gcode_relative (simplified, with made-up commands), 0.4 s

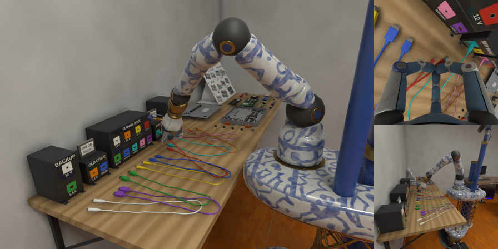R 587 -14 68, 45 -25 -86, 2 -96 29, 4, tips 0 -10 132, 6 4 131, -10 7 133. Base. Camera 42 841 494, 43 -83 -34, -89 -45 -4

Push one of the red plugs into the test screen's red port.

G91 G1 X3.7 Y-43.5 Z38.1 A-5.0 B-8.3 C-11.0 S0.0
M100 (index) -1.0 -1.0 -0.4
M100 (middle) 0.4 -1.5 -0.2
